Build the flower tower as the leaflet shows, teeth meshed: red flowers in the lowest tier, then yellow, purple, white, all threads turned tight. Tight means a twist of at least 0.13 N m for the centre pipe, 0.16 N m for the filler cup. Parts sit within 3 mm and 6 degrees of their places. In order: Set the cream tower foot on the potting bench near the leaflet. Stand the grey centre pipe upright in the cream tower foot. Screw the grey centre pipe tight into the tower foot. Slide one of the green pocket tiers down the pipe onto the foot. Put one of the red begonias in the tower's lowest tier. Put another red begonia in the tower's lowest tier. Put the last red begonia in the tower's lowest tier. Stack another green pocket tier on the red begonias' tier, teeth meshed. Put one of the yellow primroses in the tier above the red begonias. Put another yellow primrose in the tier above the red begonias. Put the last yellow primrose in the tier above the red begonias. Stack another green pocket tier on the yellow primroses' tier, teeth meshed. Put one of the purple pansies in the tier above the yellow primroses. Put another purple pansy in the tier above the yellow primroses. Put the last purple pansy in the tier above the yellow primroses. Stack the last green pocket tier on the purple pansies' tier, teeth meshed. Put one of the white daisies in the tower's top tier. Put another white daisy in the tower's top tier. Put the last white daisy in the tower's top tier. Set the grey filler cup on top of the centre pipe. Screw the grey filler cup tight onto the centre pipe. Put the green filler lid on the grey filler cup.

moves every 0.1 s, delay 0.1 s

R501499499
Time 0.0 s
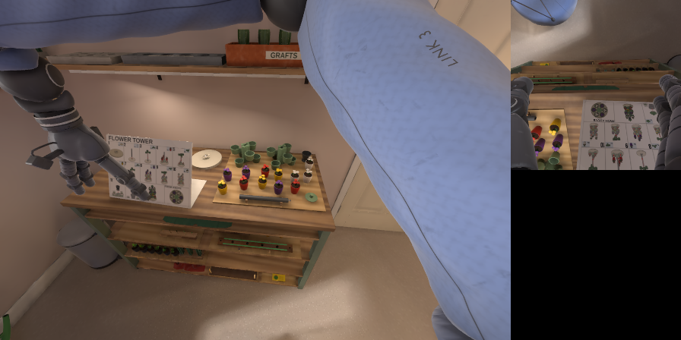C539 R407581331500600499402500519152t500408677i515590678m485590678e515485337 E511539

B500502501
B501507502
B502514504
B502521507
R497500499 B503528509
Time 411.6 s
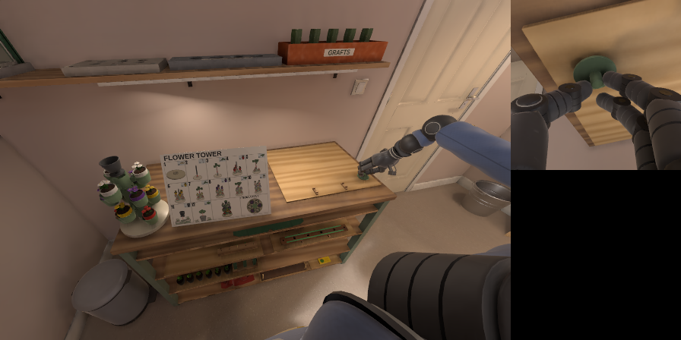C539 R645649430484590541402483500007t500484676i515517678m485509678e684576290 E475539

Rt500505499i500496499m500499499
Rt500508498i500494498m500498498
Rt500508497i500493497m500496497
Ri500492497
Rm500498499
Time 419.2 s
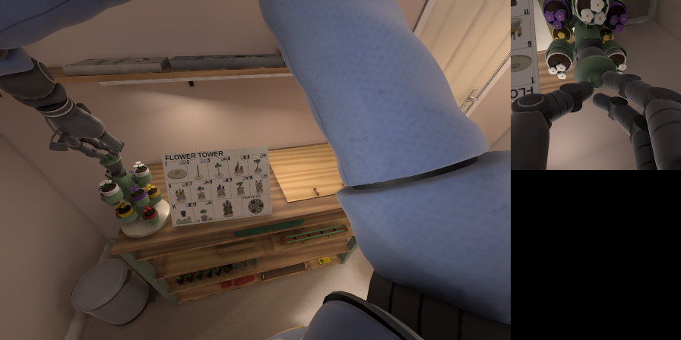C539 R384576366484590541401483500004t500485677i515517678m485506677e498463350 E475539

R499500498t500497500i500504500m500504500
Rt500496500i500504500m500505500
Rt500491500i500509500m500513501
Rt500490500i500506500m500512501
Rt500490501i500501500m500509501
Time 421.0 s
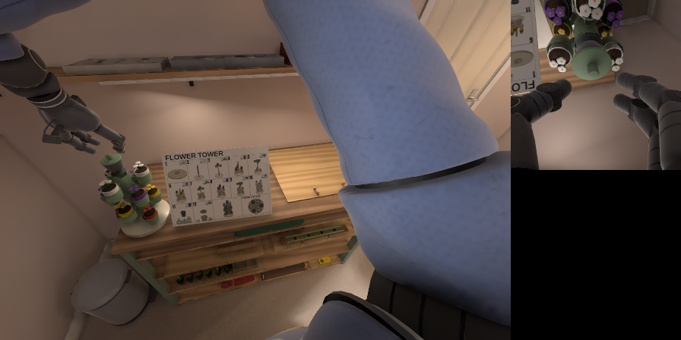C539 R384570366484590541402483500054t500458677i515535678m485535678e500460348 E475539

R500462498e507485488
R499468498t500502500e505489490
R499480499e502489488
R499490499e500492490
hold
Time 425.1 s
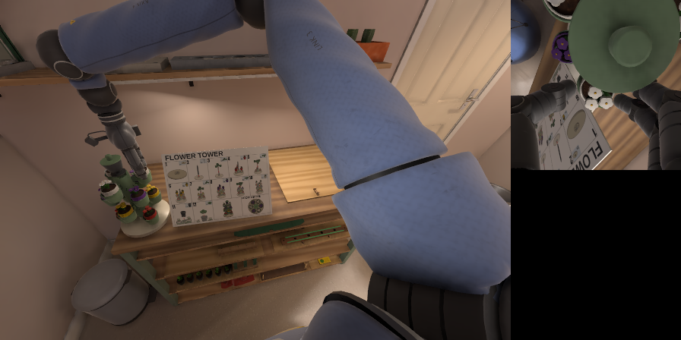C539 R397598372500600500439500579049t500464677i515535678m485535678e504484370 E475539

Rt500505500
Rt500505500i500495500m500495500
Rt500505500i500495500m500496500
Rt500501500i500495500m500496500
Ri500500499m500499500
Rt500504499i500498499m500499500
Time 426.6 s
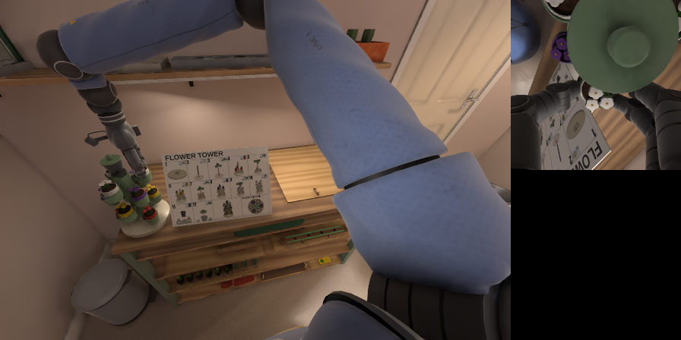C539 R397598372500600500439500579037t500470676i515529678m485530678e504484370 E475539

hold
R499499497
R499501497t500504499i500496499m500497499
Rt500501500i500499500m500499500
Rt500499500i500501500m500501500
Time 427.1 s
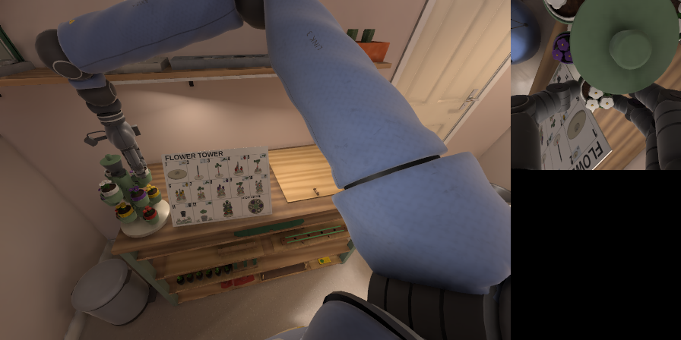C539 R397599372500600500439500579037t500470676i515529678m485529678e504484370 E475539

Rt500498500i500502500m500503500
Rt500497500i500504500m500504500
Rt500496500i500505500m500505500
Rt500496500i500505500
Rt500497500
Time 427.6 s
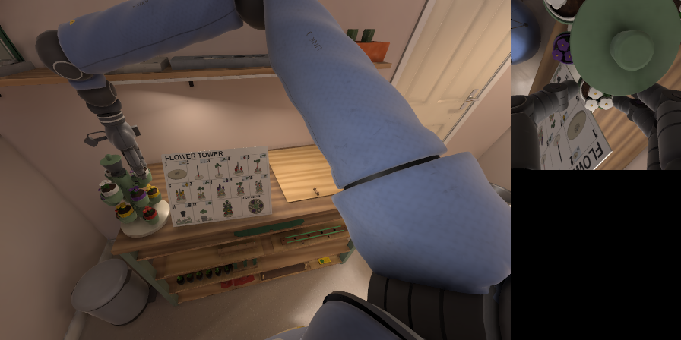C539 R397599372500600500439500579046t500465677i515534678m485534678e504484370 E475539

Rt500498500
hold
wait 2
R500494499t500498500i500501500m500502500
R500488498
R500479498
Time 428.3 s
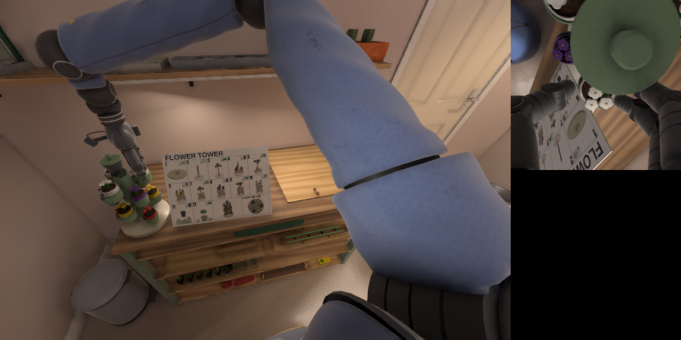C539 R397597372500600500439500579052t500462677i515536678m485536678e505483369 E475539

R500471498e502486491
R499465498e502482488
R499462498e501481487
R499463499e500474480
R499467499e499473478
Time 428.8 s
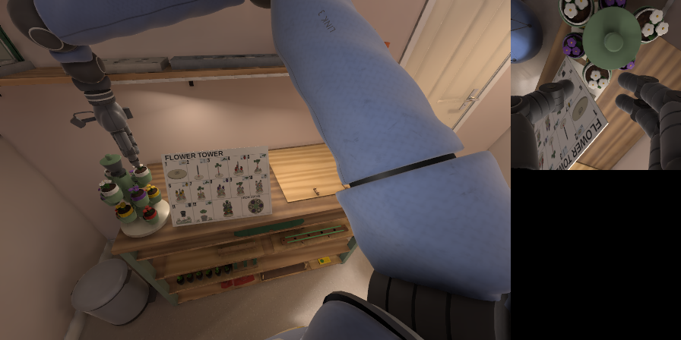C539 R397582372500600500439500579054t500461677i515537678m485537678e506475364 E475539

R499476498e499484486
R500485499e499493494
R500494499e499499499
Re499501501
R500499499500500500500
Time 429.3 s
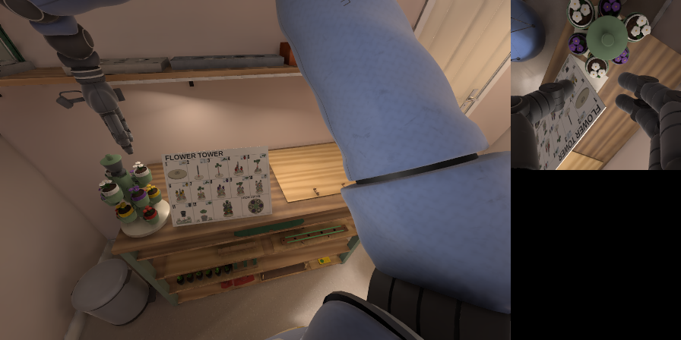C539 R397571372500600500439500579054t500461677i515537678m485537678e507466357 E475539

hold
hold
hold
R500494495t500492500i500509500m500508500
R501487492
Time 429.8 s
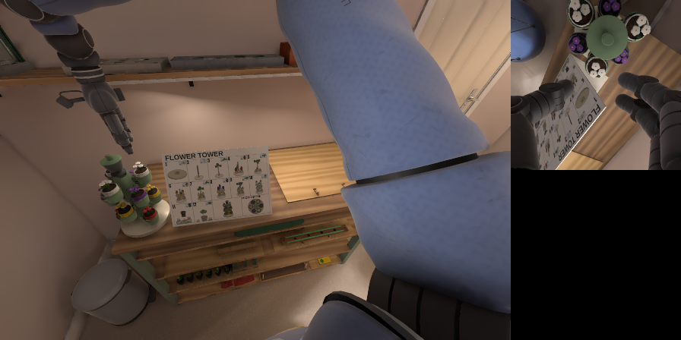C539 R397571372500600500439500579054t500461677i515537678m485538678e507466357 E475539

R502478487
R503470482e503486487
R503469481e503481482
R502473483e502477477
R501481488e501482482
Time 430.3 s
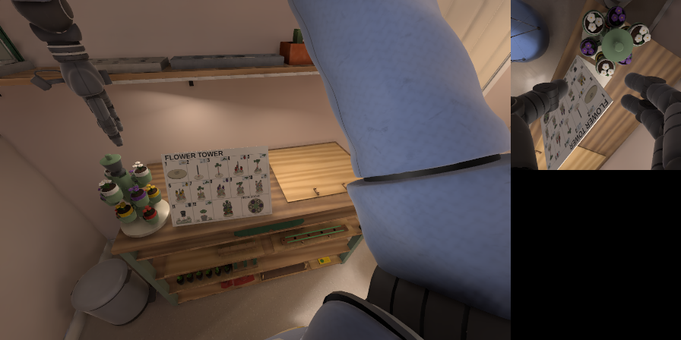C539 R399557364500600500439499579069t500453677i515545678m485545678e510459351 E475539

R500488493
R500495497
hold
hold
hold
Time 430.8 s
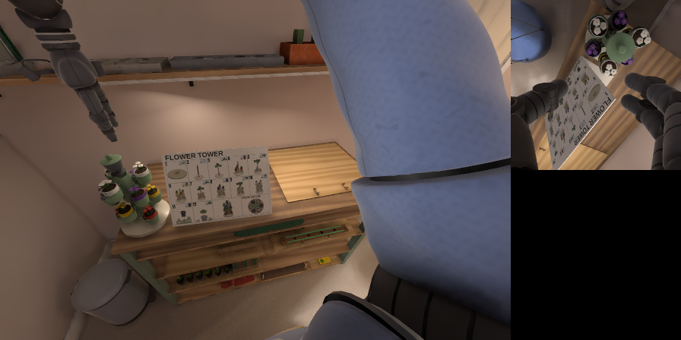C539 R399553362500600500439500579069t500453677i515545678m485545678e511453346 E475539

hold
hold
hold
hold
hold
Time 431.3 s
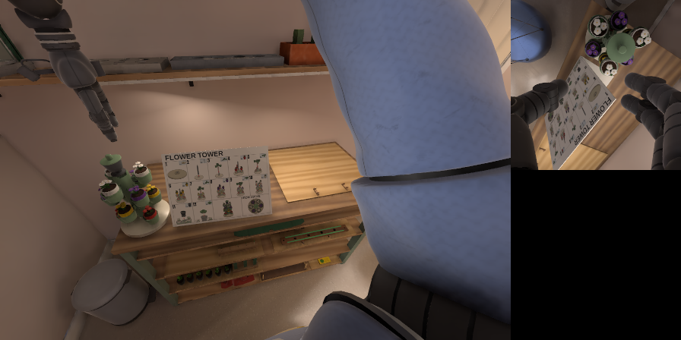C539 R399553362500600500439500579069t500453677i515545678m485545678e511453346 E475539

hold
hold
hold
hold
hold
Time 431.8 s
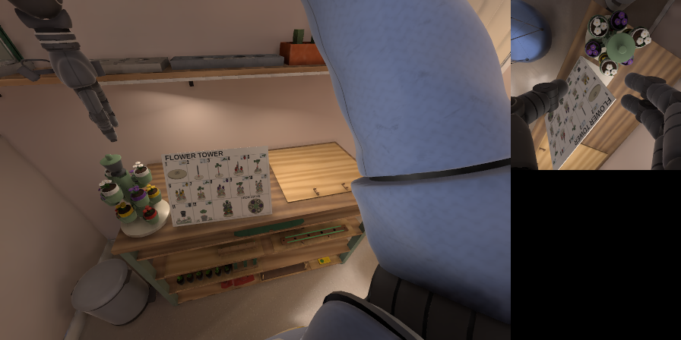C539 R399553362500600500439500579069t500453677i515545678m485545678e511453346 E475539

done
